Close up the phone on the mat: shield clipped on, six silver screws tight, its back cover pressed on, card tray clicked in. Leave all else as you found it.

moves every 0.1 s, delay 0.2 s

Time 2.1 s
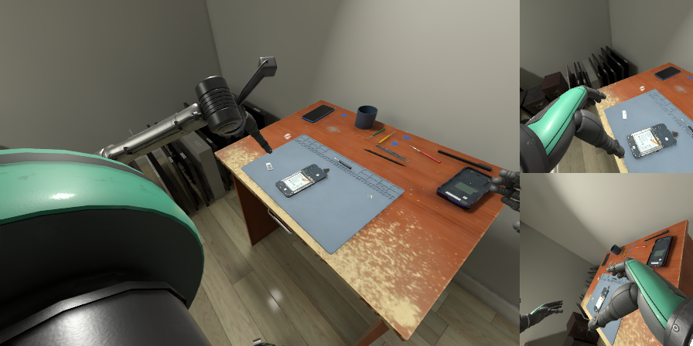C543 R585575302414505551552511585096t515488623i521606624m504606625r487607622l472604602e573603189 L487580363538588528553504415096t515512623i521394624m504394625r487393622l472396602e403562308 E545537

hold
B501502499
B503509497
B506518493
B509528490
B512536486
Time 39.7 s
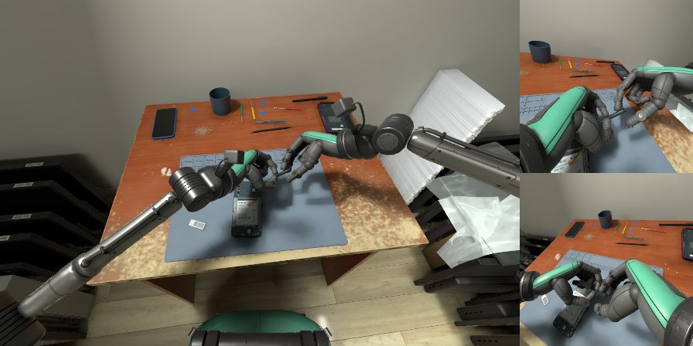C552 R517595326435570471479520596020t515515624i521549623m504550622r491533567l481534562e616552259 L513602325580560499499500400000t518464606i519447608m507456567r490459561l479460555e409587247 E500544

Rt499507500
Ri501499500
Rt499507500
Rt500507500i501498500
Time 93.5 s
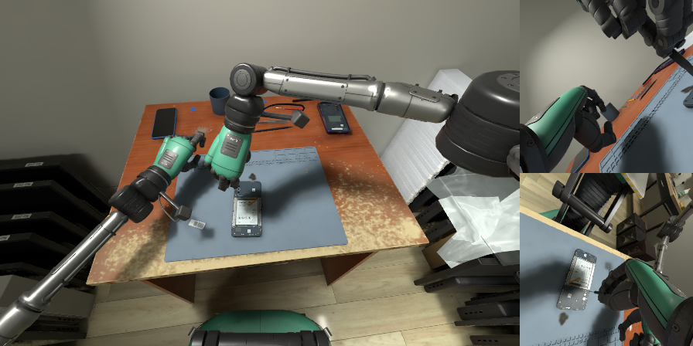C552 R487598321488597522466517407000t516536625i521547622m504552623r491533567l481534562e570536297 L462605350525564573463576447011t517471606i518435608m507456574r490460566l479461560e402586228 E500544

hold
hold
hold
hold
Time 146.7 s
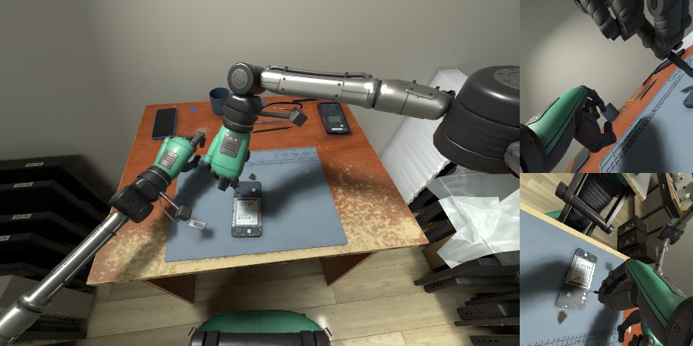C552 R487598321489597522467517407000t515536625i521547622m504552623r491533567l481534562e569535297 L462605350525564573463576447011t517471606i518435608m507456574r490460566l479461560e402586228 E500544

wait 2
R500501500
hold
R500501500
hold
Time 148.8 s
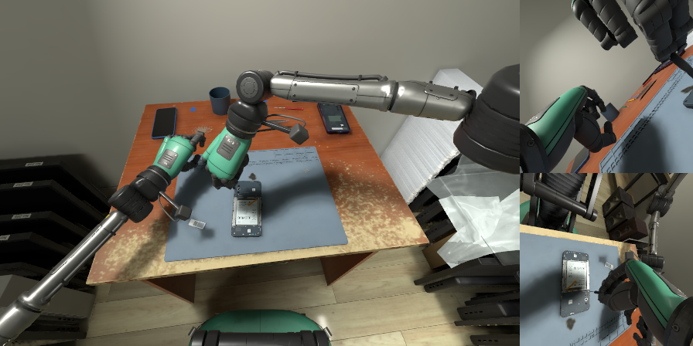C552 R487598320497597525437518425000t515536625i521547622m504551623r491533567l481534562e575533296 L462605350525564573463576447011t517471606i518435608m507456574r490460566l479461560e402586228 E500544

R500500500500505501500
hold
R500500500
hold
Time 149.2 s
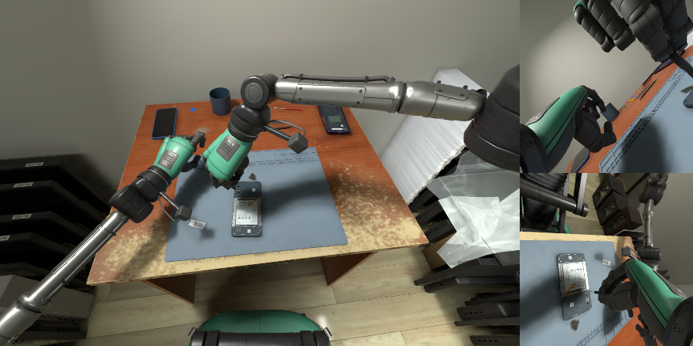C552 R487599321499597525430517431000t515536625i521547622m504551623r491533567l481534562e576533296 L462605350525564573463576447011t517471606i518435608m507456574r490460566l479461560e402586228 E500544

hold
R500500500500503500500
R499500500500507500500
R499500500500511500500
R499500499500513500500
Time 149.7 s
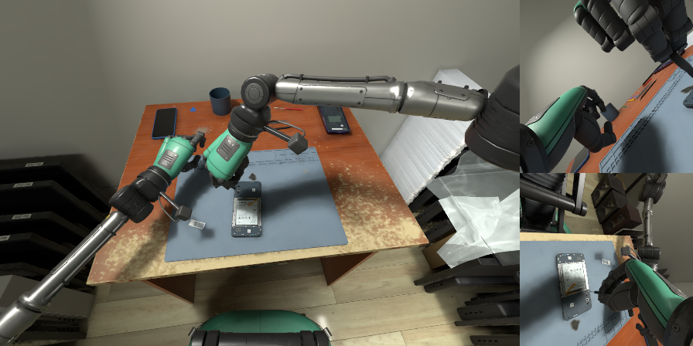C552 R487599321500597525427517434000t515536625i521547622m504551623r491533567l481534562e577533295 L462605350525564573463576447011t517471606i518435608m507456574r490460566l479461560e402586228 E500544

R499500500500515500500
R499500500500516500500e504492499
R499500500500516500500
R499500500500515500500
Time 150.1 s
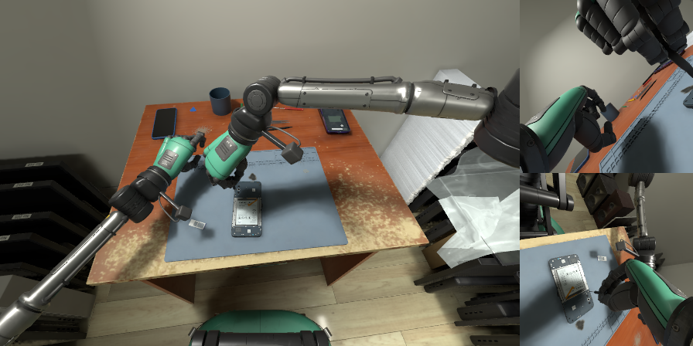C552 R486599321506597525414517452000t515536625i521547622m504551623r491533567l481534562e579531295 L462605350525564573463576447011t517471606i518435608m507456574r490460566l479461560e402586228 E500544

R499501499500512500500
R500500500500509500500
R500500500500505500500
hold
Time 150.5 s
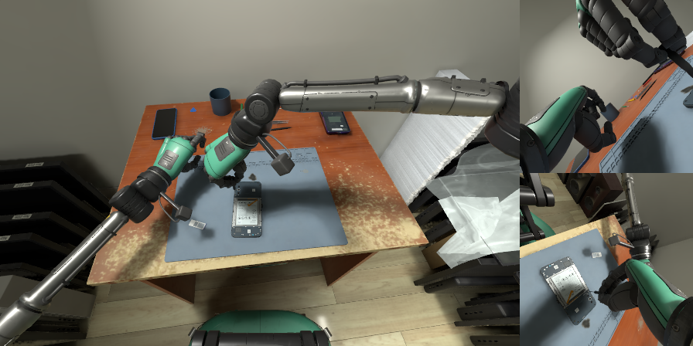C552 R486599320509597523408517465000t515536625i521547622m504551623r491533567l481534562e580529295 L462606350525564573463576447011t517471606i518435608m507456574r490460566l479461560e402586228 E500544

hold
hold
R500499500
R500498500
R500498500500501500500
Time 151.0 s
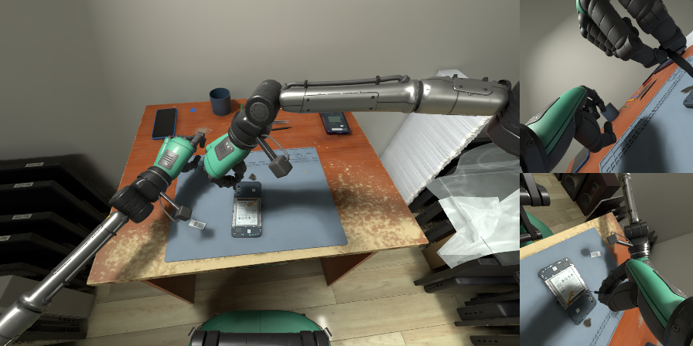C552 R486599320510597523407517467000t515536625i521547622m504551623r491533567l481534562e580529295 L462606350525564573463576447011t517471606i518435608m507456574r490460566l479461560e402586228 E500544

R500498500500502500500
R500499500500503500500
R500499500500504500500
R500500500500503500500
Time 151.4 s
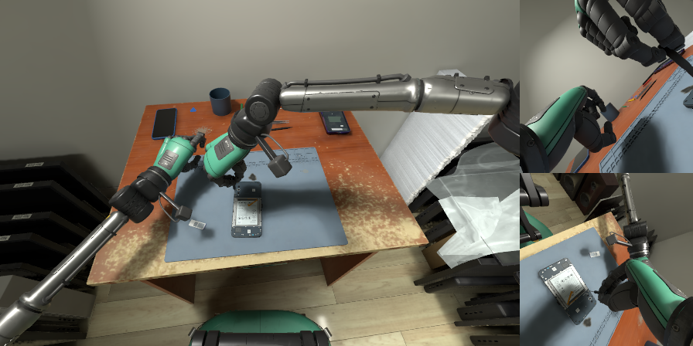C552 R486598320510597523407517469000t515536625i521547622m504552623r491533567l481534562e580528295 L462605350525564573463576447011t517471606i518435608m507456574r490460566l479461560e402586228 E500544

hold
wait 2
R501500500
R501501500
hold
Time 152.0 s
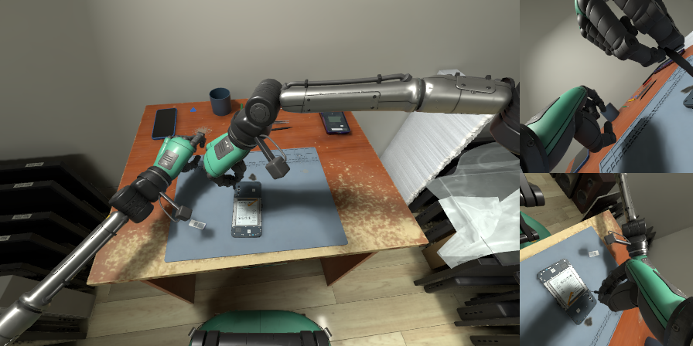C552 R486598321511597523406517471000t515536625i521547622m504552623r491533567l481534562e580528295 L462606350525564573463576447011t517471606i518435608m507456574r490460566l479461560e402586228 E500544

hold
R500500500
R500501500
hold
hold
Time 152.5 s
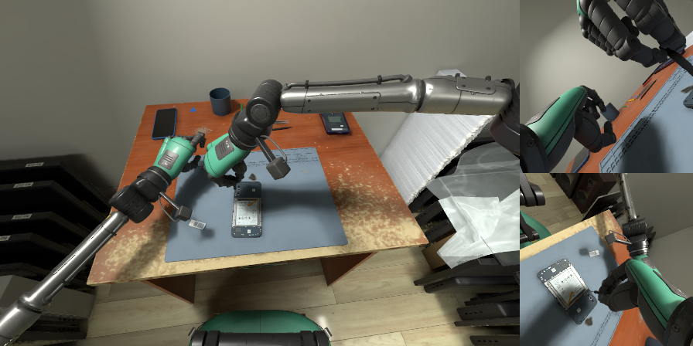C552 R486599321511597523406517471000t515536625i521547622m504552623r491533567l481534562e580528295 L462606350525564573463576447011t517471606i518435608m507456574r490460566l479461560e402586228 E500544

hold
R500500499500504500500
R499500499500508500500e500493500
R499500499500511500500
R499500499500513500500
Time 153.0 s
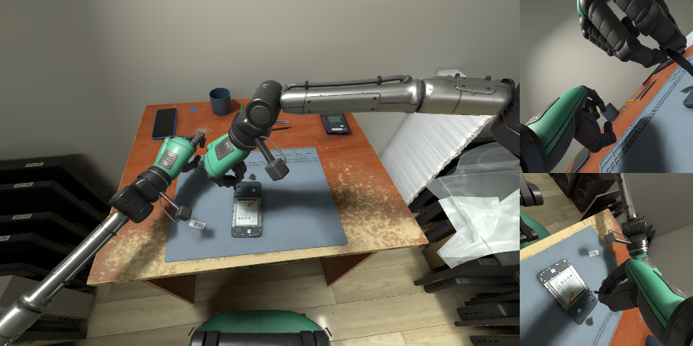C552 R486599320512597522404517476000t515536625i521547622m504552623r491533567l481534562e580527295 L462606350525564573463576447011t517471606i518435608m507456574r490460566l479461560e402586228 E500544

R499500500500514500500
R499500500500515500500
R499500501500515500500
R499500501500515500500
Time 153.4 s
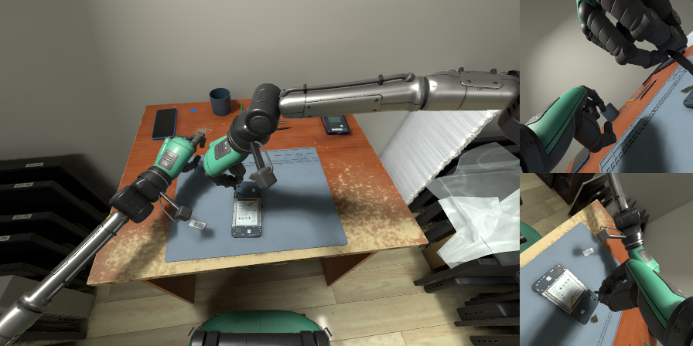C552 R486599320516597519402518495000t515536625i521547622m504551623r491533567l481534562e580525295 L462606350525564573463576447011t517471606i518435608m507456574r490460566l479461560e402586228 E500544

R499500500500512500500
R499500500500509500500e498495501
R500500500500505500500
hold
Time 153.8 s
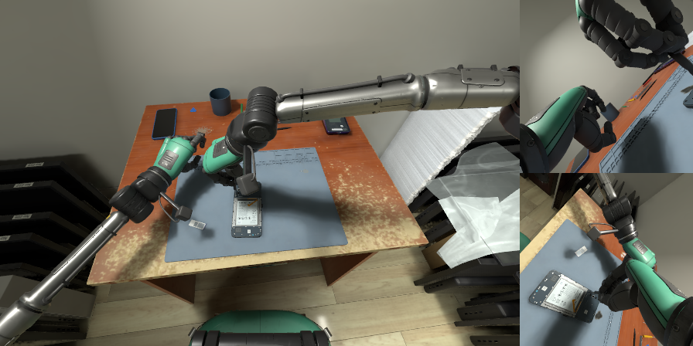C552 R486599320519597516402517512000t515536625i521547622m504552623r491533567l481534562e579523295 L462606350525564573463576447011t517471606i518435608m507456574r490460566l479461560e402586228 E500544

R500500500500501500500
hold
hold
hold
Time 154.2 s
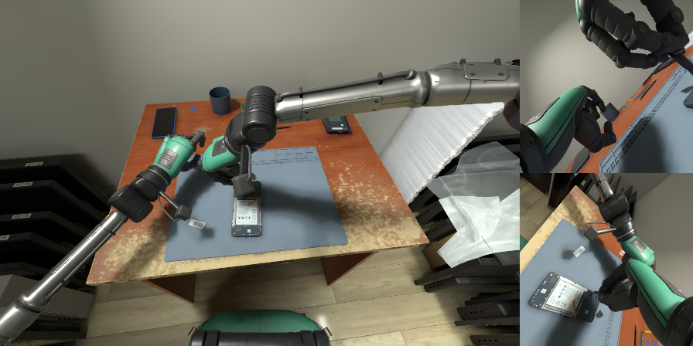C553 R486598320520597516403517514000t515536625i521547622m504552623r491533567l481534562e579522295 L462605350525564573463576447011t517471606i518435608m507456574r490460566l479461560e402586228 E500544

R500500500500503500500
R500500500500507500500
R500500500500511500500
R499500501500513500500
R499501501500515500500
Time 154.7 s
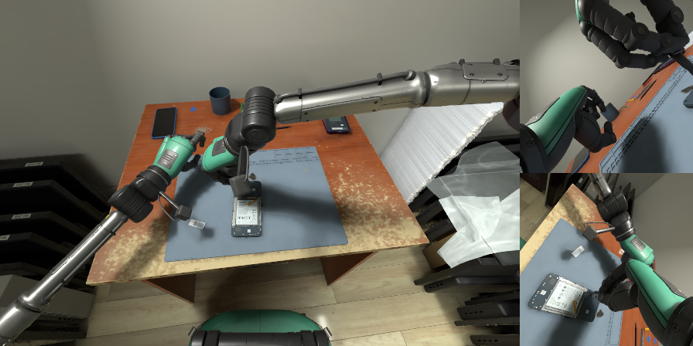C553 R486598320521597514404517522000t515536625i521547622m504552623r491533567l481534562e578522295 L462605350525564573463576447011t517471606i518435608m507456574r490460566l479461560e402586228 E500544

R499500501500515500500
R499500500500515500500
R499500501500514500500
R500501501500512500500
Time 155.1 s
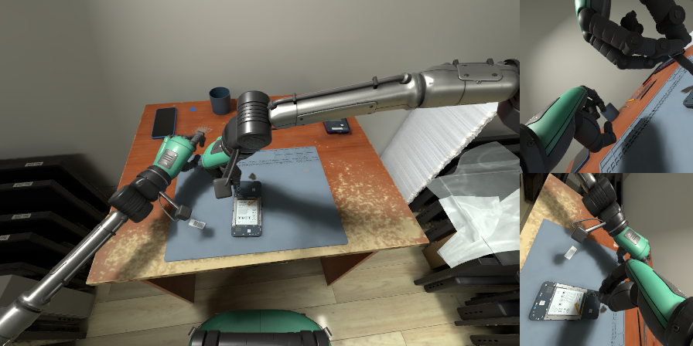C553 R485598320523597510410517539000t515536625i521547622m504551623r491533567l481534562e576522296 L462605350525564573463576447011t517471606i518435608m507456574r490460566l479461560e402586228 E500544

R500500501500510500500e495497501
R500500500
R500500500500502500500
hold
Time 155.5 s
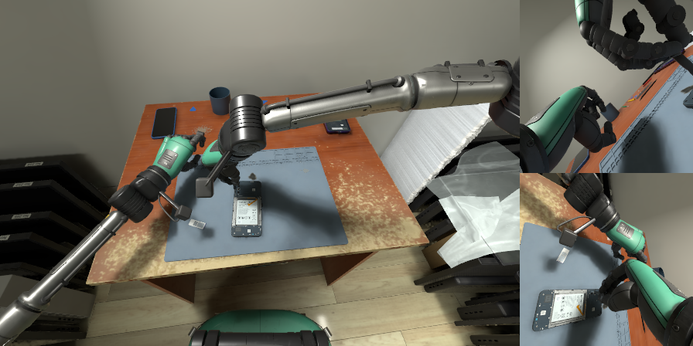C553 R485598321524597506417517553000t515536625i521547622m504552623r491533567l481534562e575522296 L462605350525564573463576447011t517471606i518435608m507456574r490460566l479461560e402586228 E500544

hold
R500500500500504500500
R500500500500507500500
R499501500500511500500
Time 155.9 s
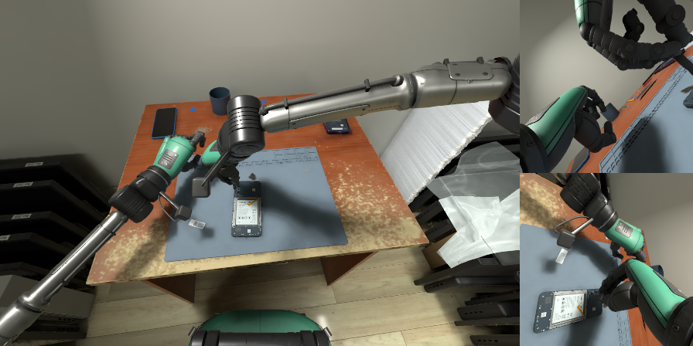C552 R485598321524597505419517556000t515536625i521547622m504552623r491533567l481534562e574522296 L462605350525564573463576447011t517471606i518435608m507456574r490460566l479461560e402586228 E500544

R500501501500513500500
R499500501500515500500
R500500501500515500500
R499500501500515500500
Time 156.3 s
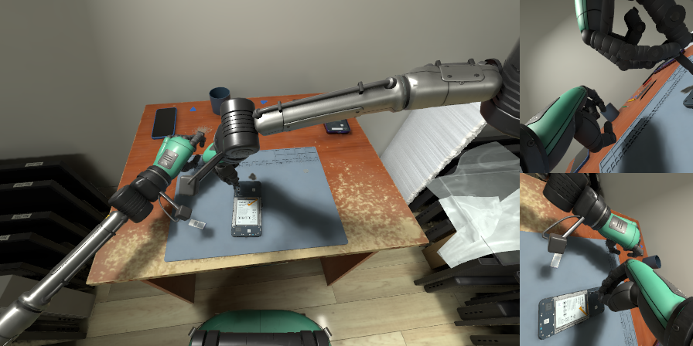C552 R485598321525597501429517568000t515536625i521547622m504551623r491533567l481534562e572522297 L462605350525564573463576447011t517471606i518435608m507456574r490460566l479461560e402586228 E500544

R500500501500514500500
R500500501500512500500
R500500500500510500500
R500500500
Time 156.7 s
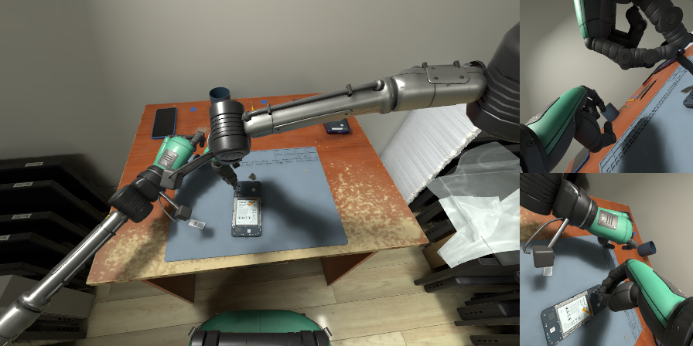C552 R485598321524597496445517582000t515536625i521547622m504551623r491533567l481534562e569523297 L462605350525564573463576447011t517471606i518435608m507456574r490460566l479461560e402586228 E500544

hold
hold
R500500500500504500500e496497500
R500500501500508500500
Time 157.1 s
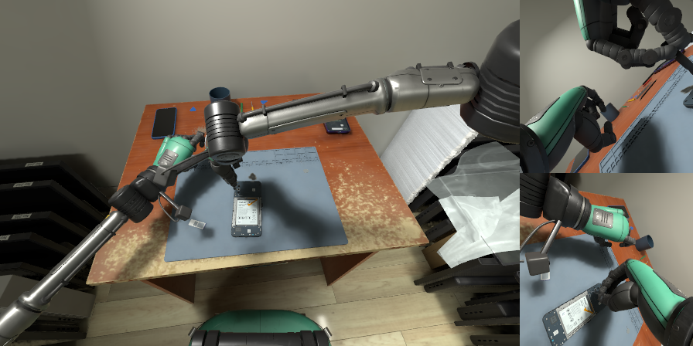C552 R485598321524597495448517583000t515536625i521547622m504551623r491533567l481534562e569523297 L462605350525564573463576447011t517471606i518435608m507456574r490460566l479461560e402586228 E500544

R500500501500511500500
R500501501500513500500
R501500501500515499500
R501500501500515499500
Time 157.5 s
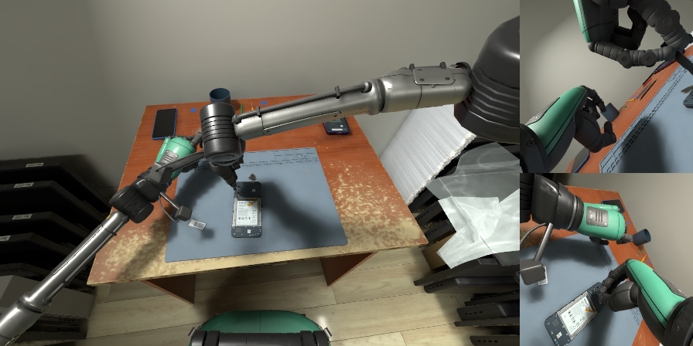C552 R485599322523597492460517590000t515536625i521547622m504552623r491533567l481534562e566524298 L462606350525564573463576447011t517471606i518435608m507456574r490460566l479461560e403586228 E500544

R500500501500515500500
R500500501500514500500
R500500500500512500500
R500500500500510500500
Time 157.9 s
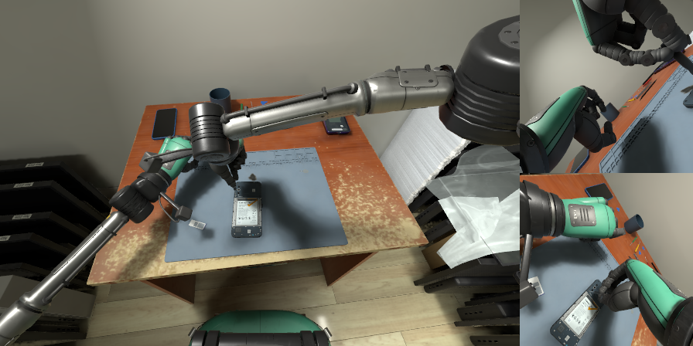C552 R485599322522597487479517596000t515536625i521547622m504552623r491533567l481534562e563525298 L462606350525564573463576447011t517471606i518435608m507456574r490460566l479461560e402586228 E500544

R500500500e497498500
Re498497500
hold
hold
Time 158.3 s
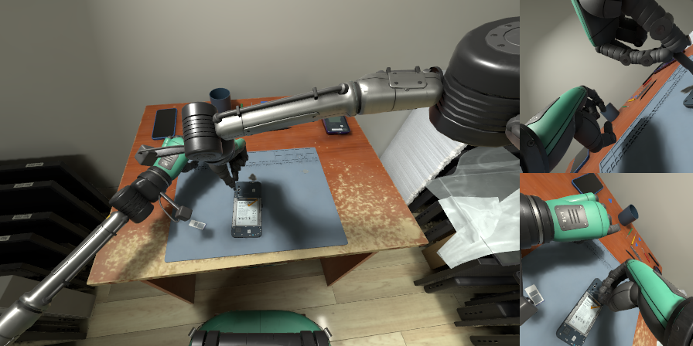C552 R485599322520597485488517598000t515536625i521547622m504552623r491533567l481534562e561525298 L462606350525564573463576447011t517471606i518435608m507456574r490460566l479461560e403586228 E500544

R500500500500504500500
R500500501500508500500
R500500501500511500500
R501500501500513500500
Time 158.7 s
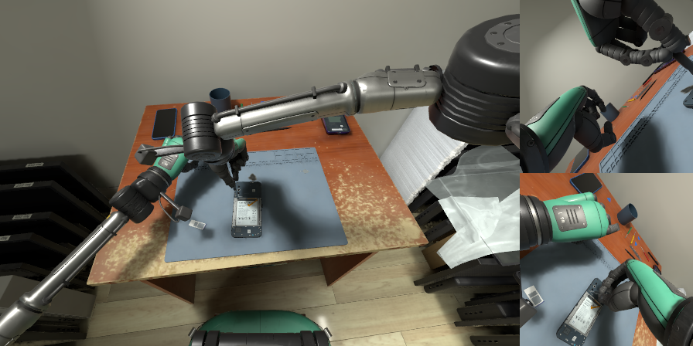C552 R485599322520597484493517598000t515536625i521547622m504552623r491533567l481534562e560525298 L462606350525564573463576447011t517471606i518435608m507456574r490460566l479461560e402586228 E500544

R501500500500515500500
R501500500500515500500
R500500501500515500500
R501500501500514500500
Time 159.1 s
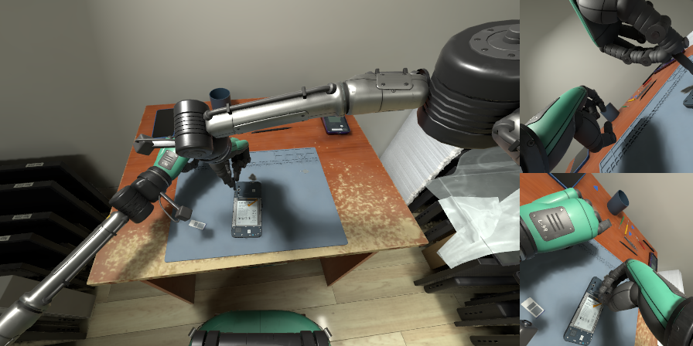C552 R485599322516597481512517598000t515536625i521547622m504552623r491533567l481534562e557527299 L462606350525564573463576447011t517471606i518435608m507456574r490460566l479461560e402586228 E500544

R500500500500512500500e493500500
R501500500500510500500
hold
hold
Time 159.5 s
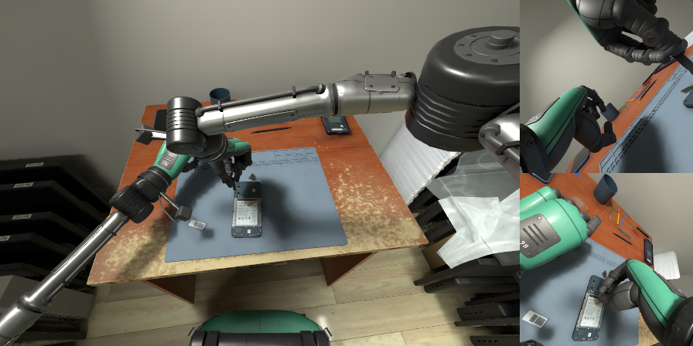C552 R485599322512597478529517594000t515536625i521547622m504552623r491533567l481534562e555527299 L462606350525564573463576447011t517471606i518435608m507456574r490460566l479461560e402586228 E500544

hold
R500500501500504500500
R500500501500508500500
R500500500500511500500
R501500500500513500500
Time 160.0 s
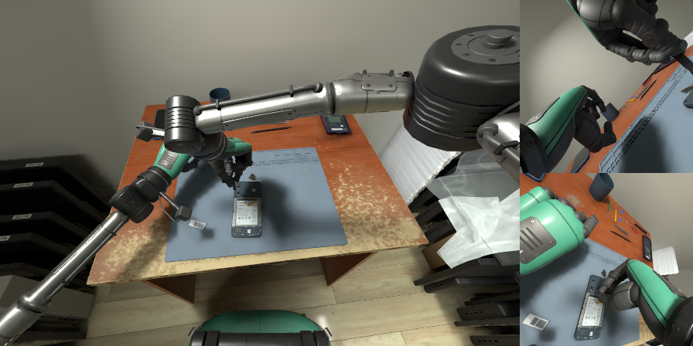C552 R485599323511597478534517593000t515536625i521547622m504552623r491533567l481534562e554528298 L462605350525564573463576447011t517471606i518435608m507456574r490460566l479461560e402586228 E500544

R501500500500514500500
R501500500500515500500
R501500501500515500500
R501500501500515500500
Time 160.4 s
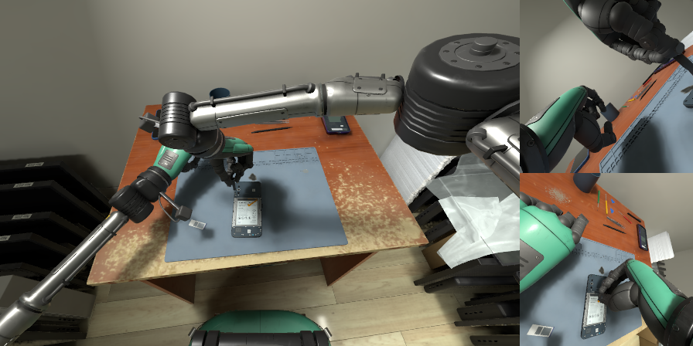C552 R486599323507597476550517585000t515536625i521547622m504552623r491533567l481534562e551529298 L462605350525564573463576447011t517471606i518435608m507456574r490460566l479461560e402586228 E500544

R501501500500512500500
R501500500500509500500e495500500
R501500500500505500500
hold
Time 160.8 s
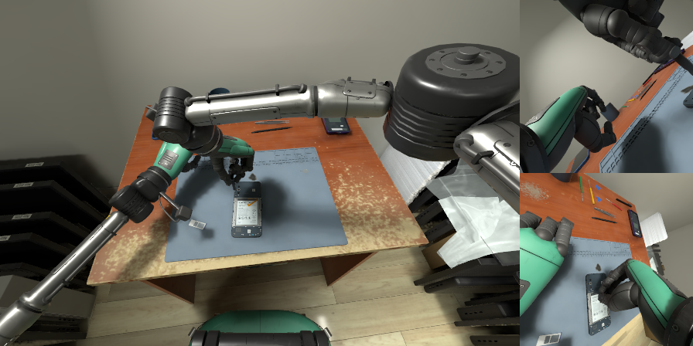C552 R486599323502597476565517574000t515536625i521547622m504551623r491533567l481534562e550531298 L462605350525564573463576447011t517471606i518435608m507456574r490460566l479461560e402586228 E500544

hold
hold
R500500500500504500500
R501500500500508500500
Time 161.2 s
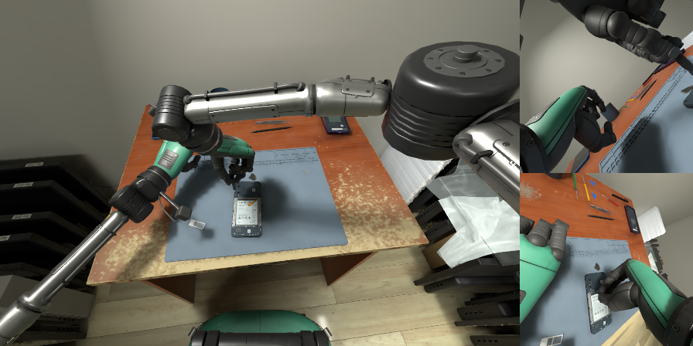C552 R486599323501597475567517572000t515536625i521547622m504552623r491533567l481534562e549530298 L462605350525564573463576447011t517471606i518435608m507456574r490460566l479461560e402586228 E500544

R501500499499511500500
R501500500499513500500
R501500500500515500500
R501500500500515500500
